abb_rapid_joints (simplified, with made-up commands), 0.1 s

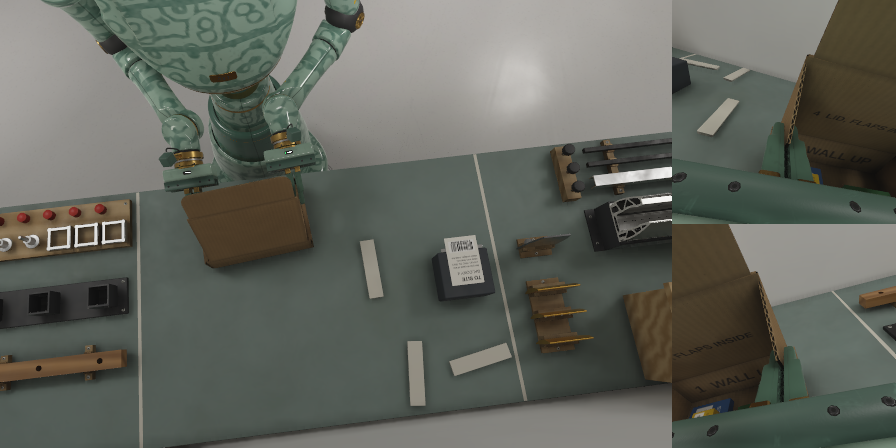R joints -15 2 -26 109 -52 -36 70, 432 -119 140, 97 -2 -25, -3 -100 -3, 3. L joints -6 15 -40 110 -48 -54 86, 429 114 144, 97 2 -25, 3 -100 1, 3. Torso joints 435. Base. Camera 757 143 1160, -24 4 -97, 19 98 0
T_ROB_R: MoveAbsJ [-14.5,1.7,-25.7,109.3,-52.5,-36.1,69.7], v10, fine, tool0;
T_ROB_R: g_MoveTo 3.0;
T_ROB_L: MoveAbsJ [-6.4,14.5,-39.9,110.0,-47.5,-54.3,86.2], v10, fine, tool0;
T_ROB_L: g_MoveTo 2.6;
Set_torso [434.6];
Set_base [0.0,0.0,0.0];

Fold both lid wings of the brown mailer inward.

T_ROB_R: MoveAbsJ [-14.7,2.0,-27.5,100.4,-84.8,-36.8,103.3], v400, fine, tool0;
T_ROB_R: g_MoveTo 0.0;
T_ROB_L: MoveAbsJ [-7.1,13.1,-41.9,100.9,-68.8,-55.7,108.0], v400, fine, tool0;
T_ROB_L: g_MoveTo 0.3;
Set_base [0.1,0.0,0.0];
